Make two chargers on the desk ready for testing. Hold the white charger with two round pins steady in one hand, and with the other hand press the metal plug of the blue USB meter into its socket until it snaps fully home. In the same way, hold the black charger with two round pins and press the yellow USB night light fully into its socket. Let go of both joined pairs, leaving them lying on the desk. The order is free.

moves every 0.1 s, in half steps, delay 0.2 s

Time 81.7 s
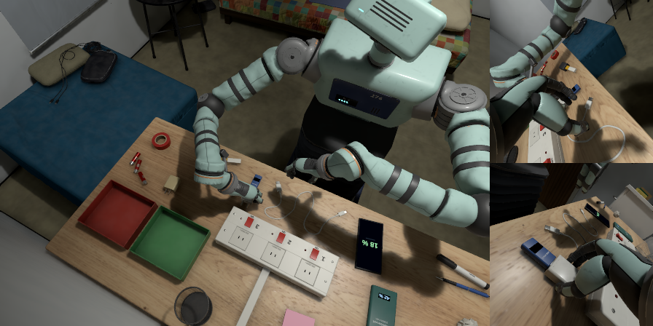C559 R501715346506598516593500463031t513516604i520560605m505559605e470689416 L538692351500600500591500459041t513487605i520434606m506434605e624650307

hold
R502478501t502520496i499489498m499489497
R502458501t502524494i499487497m499487496
R503442499t502525493
R501430496
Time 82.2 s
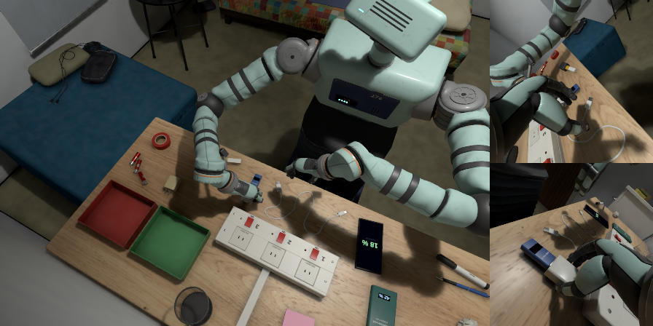C559 R501712346506599516593500463031t513516605i520560605m505559605e470688416 L538692351500600500591500459041t513487605i520434606m506434605e624650307

R496422483500502500500
R490422469500508500500
R491442462500520500500
R489466462500530500500
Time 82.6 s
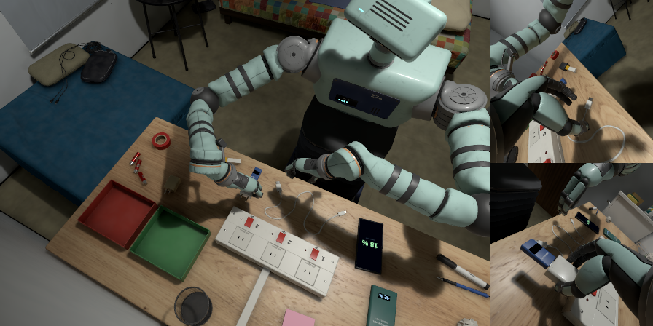C559 R500697343506599516592500462030t513516605i520559605m505559605e467679412 L538692351500600500591500459041t513487605i520434606m506434605e624650307

R486480458500534500500
R483486453502536501500
R482490446502536501500e515502467
R481494442500536500500
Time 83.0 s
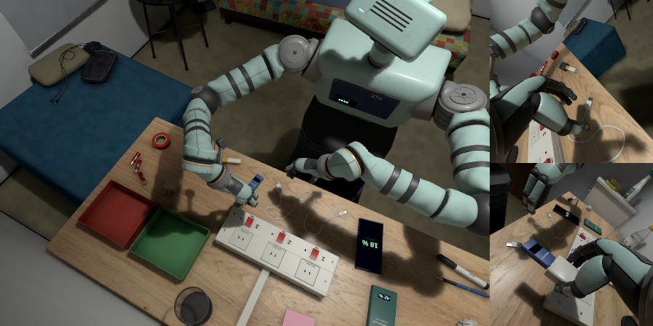C559 R497691334510598515581500442030t513516605i520559605m505559605e467673407 L538692351500600500591500459041t513487605i520434606m506434605e624650307

R482500440499536502500
R481502437499536502500
R481504437499536502500
R480508439499536502500
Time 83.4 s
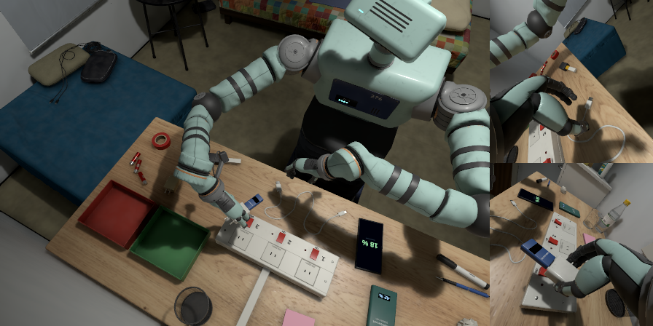C559 R492691320514598513563501422030t513516605i520559605m505559605e470672401 L538692351500600500591500459041t513487605i520434606m506434605e624650306

R479512441500536500500
R481514444500536500500
R485516449499536502500
R485520454499538502500
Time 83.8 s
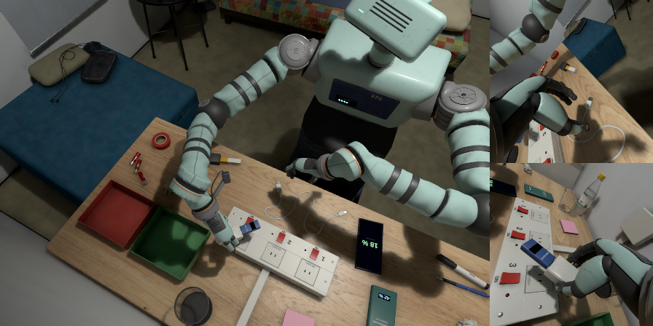C559 R487693307518598510540502408030t513516605i520559605m505559605e474671393 L538692351500600500591500459041t513487605i520434606m506434605e624650306

R487522461499538502500
R489526466499534502500
R492538471500528500500
R494552476500520500500
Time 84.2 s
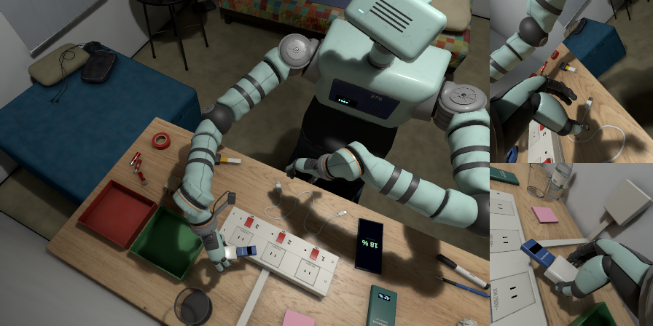C559 R484698296519598505513503401030t513516605i520559605m505559605e478671388 L539692351500600500591500459041t513487605i520434606m506434605e624650306

R497558486499512502500
R500554494
R500542500
R503530503t502519495i499491498m500491497
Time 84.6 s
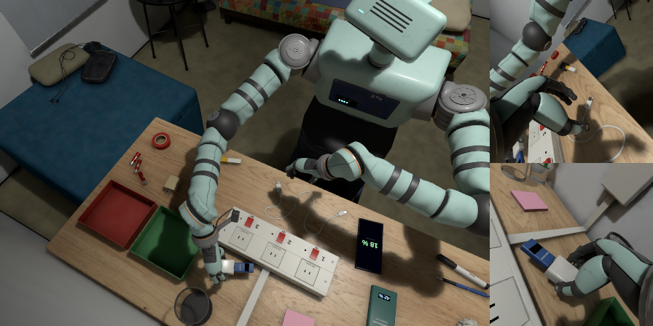C559 R482709291520598503500503400030t513516605i520559605m505559605e482675386 L539693351500600500591500459041t513487605i520434606m506434605e624650306

R503514503t500507499i500497499m500497499
Rt500499500i500501500m500501500
Rt500499500
R501498503t500499500i500502500m500502500
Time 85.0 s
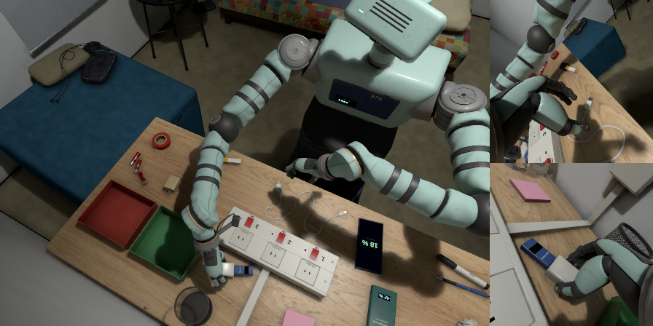C559 R482715291520598503500503400032t513515605i520560605m505559605e483678386 L539692351500600500591500459041t513487605i520434606m506434605e624650306

Rt500499500i500503500m500502500
Rt500496500i500506500m500507500
Rt500493500i500508500m500512500
Rt500495500m500512500
